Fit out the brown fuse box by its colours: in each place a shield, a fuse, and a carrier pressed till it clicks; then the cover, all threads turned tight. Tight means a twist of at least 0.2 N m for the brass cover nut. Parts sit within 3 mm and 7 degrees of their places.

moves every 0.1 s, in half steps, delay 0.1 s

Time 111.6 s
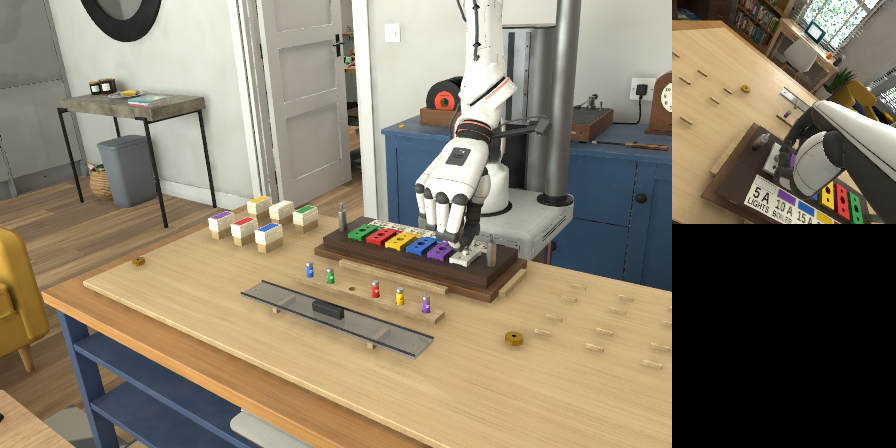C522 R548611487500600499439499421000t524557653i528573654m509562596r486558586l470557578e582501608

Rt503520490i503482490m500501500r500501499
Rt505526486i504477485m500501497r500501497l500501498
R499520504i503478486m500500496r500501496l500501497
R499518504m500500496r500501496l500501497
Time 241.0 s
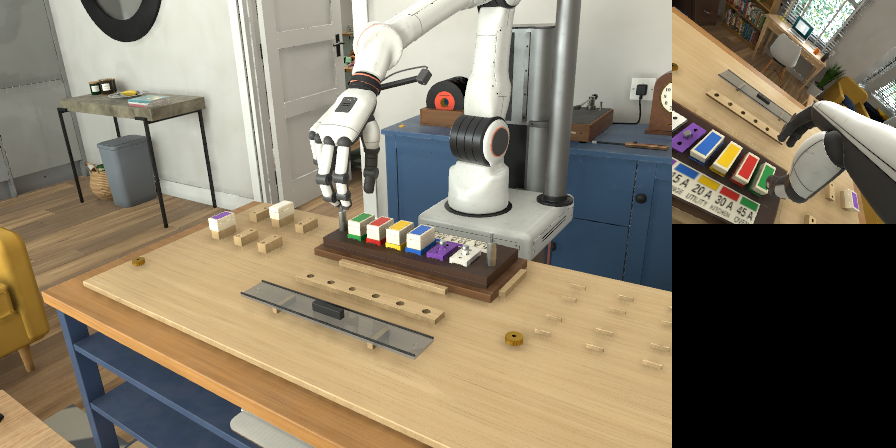C522 R496589519501600499439500421068t521521676i533611678m509611677r486557594l470555585e591502609

R404502551
R402510553
R404516553
R406520551
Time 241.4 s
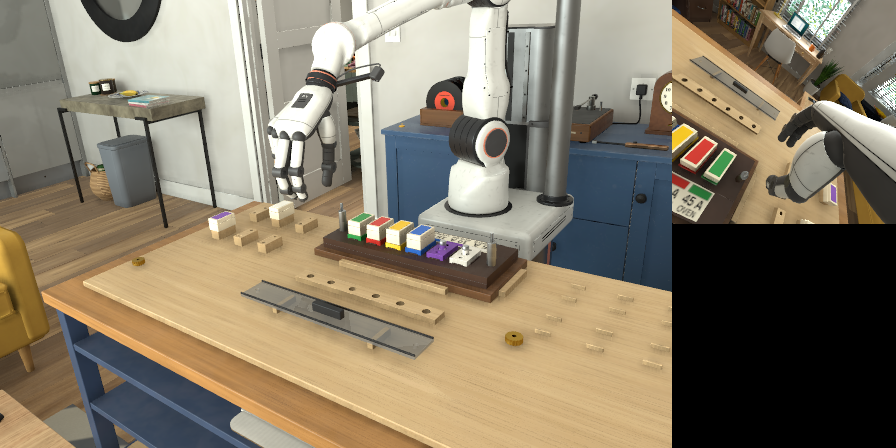C522 R475590530501600500439500421068t521521676i533611678m509611677r486557594l470555585e580501602

R404520551
R406520551
R406520551500502502500
R406520551
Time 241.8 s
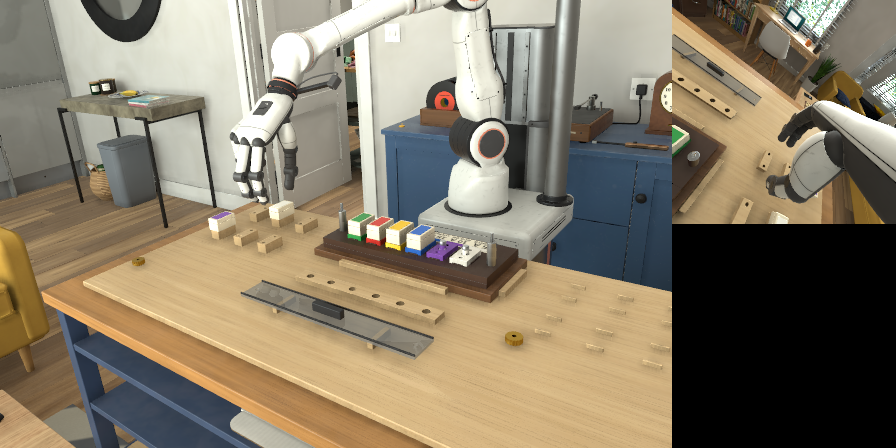C522 R454594542501600500439500421068t521521676i533611678m509611677r486557594l470555585e563503598

R406520551
R408520550
R415524546
R426528540
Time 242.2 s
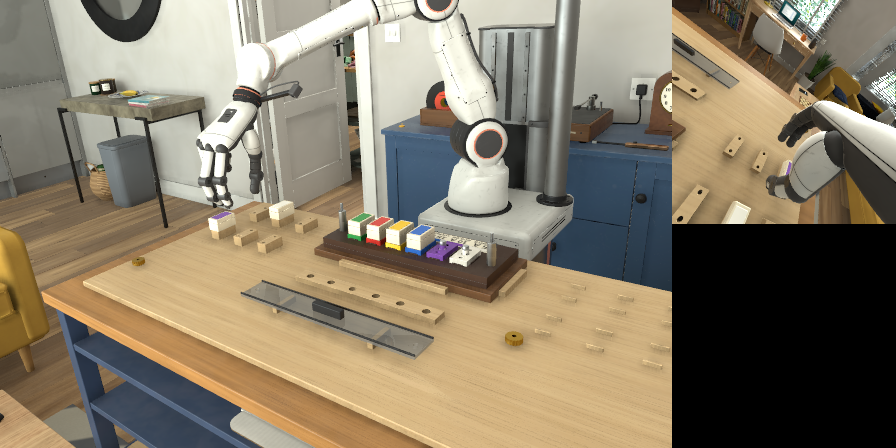C522 R433599553501600499438500421068t521521676i533611678m509611677r486557594l470555585e546509598

R454532524
R482532510
R498518502
hold
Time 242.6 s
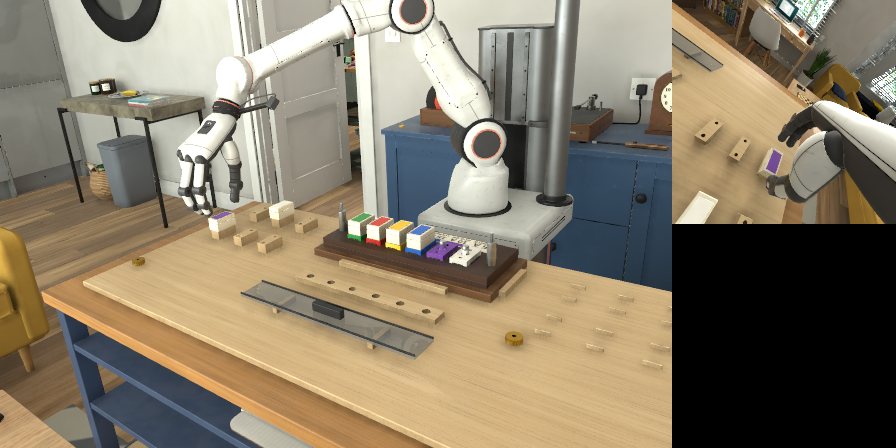C522 R424606558501600499438500421068t521521676i533611678m509611677r486557594l470555585e539512598

hold
hold
hold
hold
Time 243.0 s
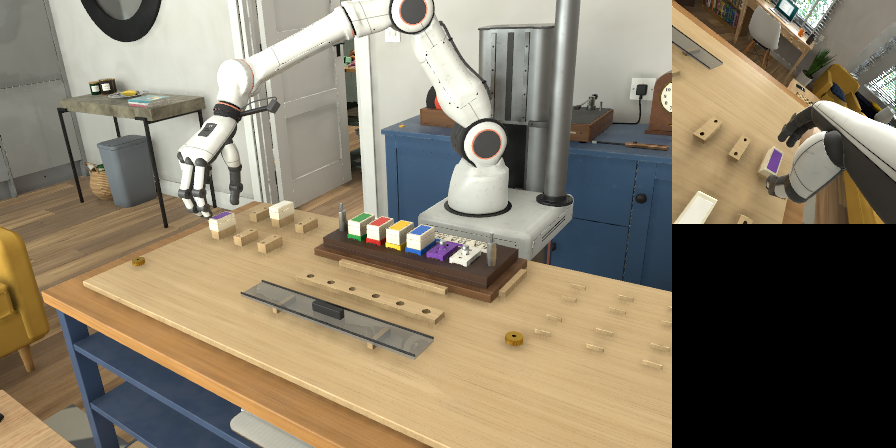C522 R424606557500600500438500422068t521521676i533611678m509611677r486557594l470555585e539512598

R504498499
hold
R504498499
hold
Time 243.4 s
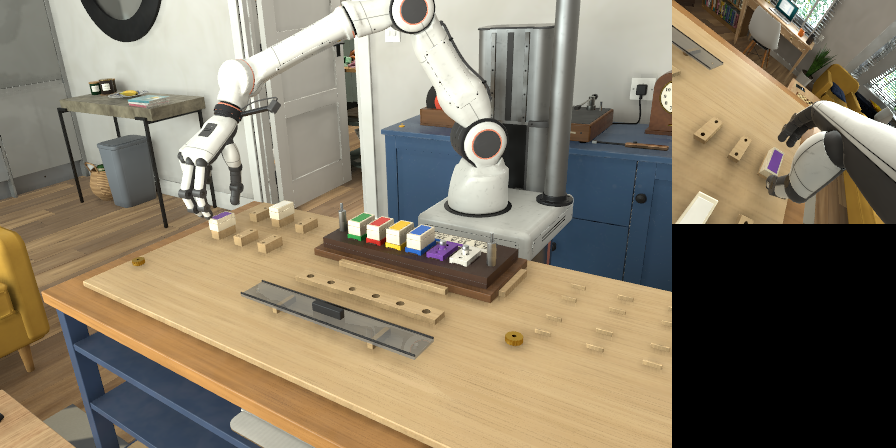C522 R425606557500600500438500422068t521521676i533611678m509611677r486557594l470555585e539512598

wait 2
R500508500
R500520500
R500526500
R500524500
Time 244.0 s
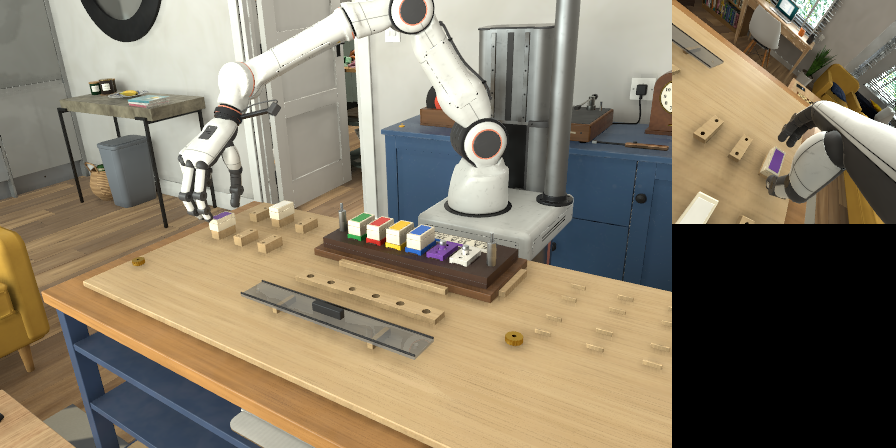C522 R424610557500600500438500421068t521521676i533611678m509611677r486557594l470555585e538512598

R500520500
R502516500
R502508500
hold
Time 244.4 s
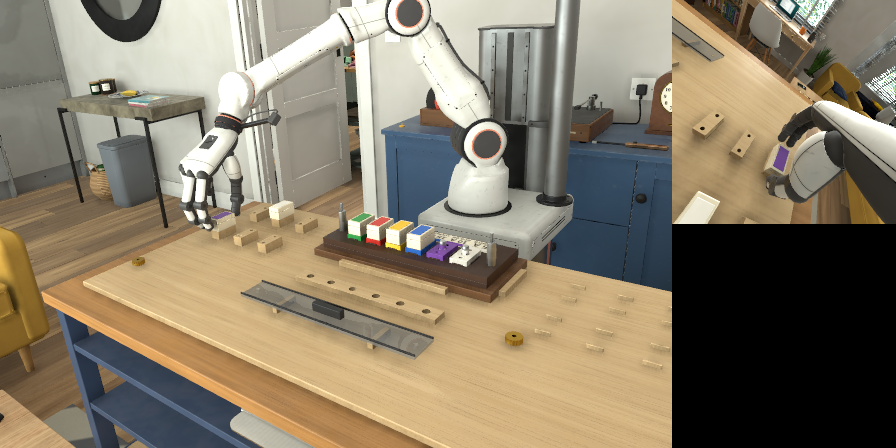C522 R424614557500600500438500421068t521521676i533611678m509611677r486557594l470555585e537513598

hold
Rt500503500i500497500m500498500
Rt500509500i500492500m500492500
Rt500512500i500488500m500489500
Rt500511500i500488500m500489500
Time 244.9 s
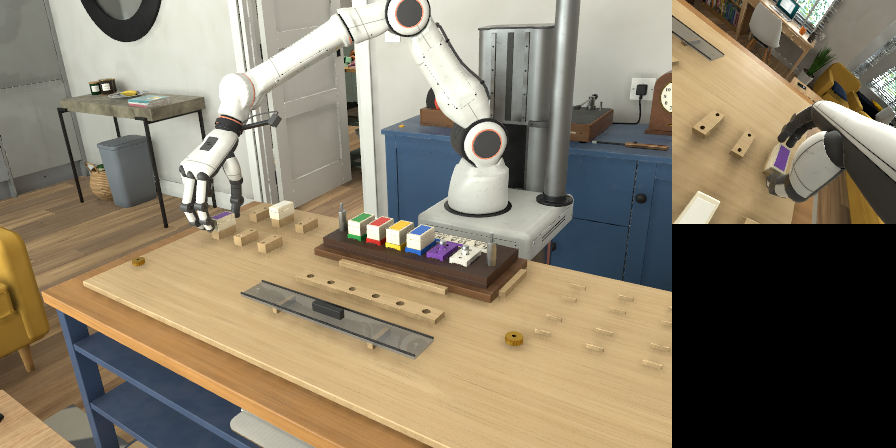C522 R424614557500600500438500422057t521527676i533605678m509606678r486557594l470555585e537513598

Rt500498500i501500500m500501500
Rt501509498i500497499m500498499r500500498l500501498
Rt502522495i499492497m499493497r500500496l501500496
Rt503530493i498486497m499487496r500500496l501501496
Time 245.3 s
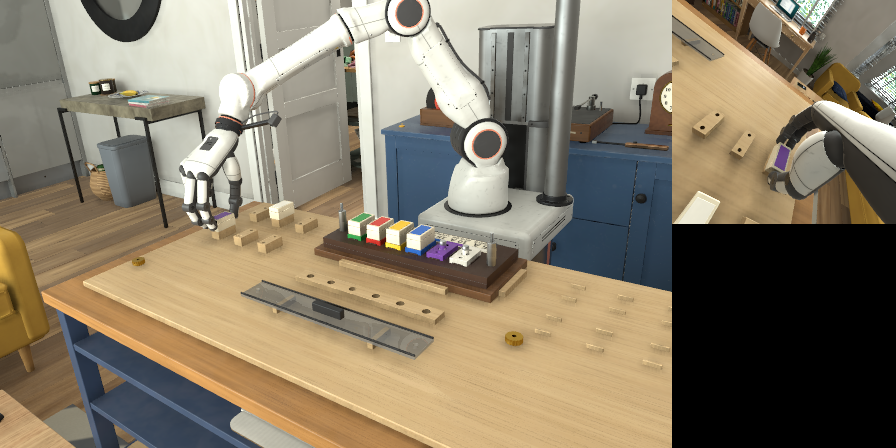C522 R424614557500600500438500422049t521531676i534601678m509602677r486557592l470556583e537513598

Ri498487497r500500496l501501496
Rt503530493i498484497m500486496r500500496l501501496
Rr500501496
Rr500501496l500501497
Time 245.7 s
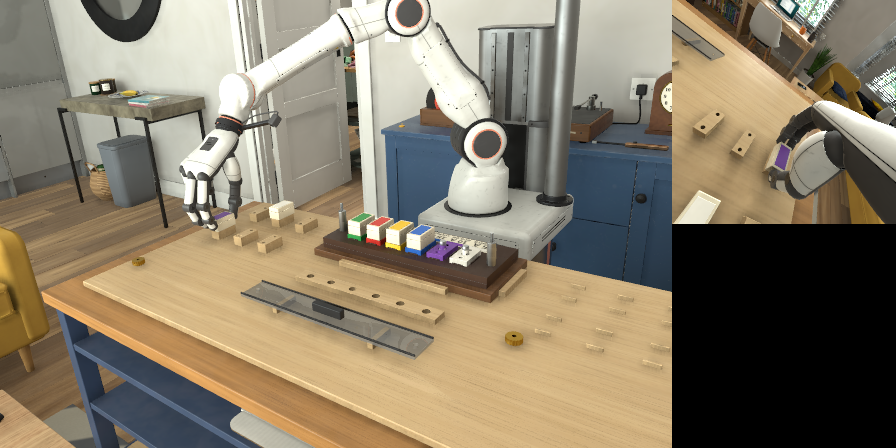C522 R424614557500600500438500422048t521531676i533600678m509601677r486557587l470557578e537513598

Rr500501496l500501497
hold
R502494500r499501497l500501497
R502490500
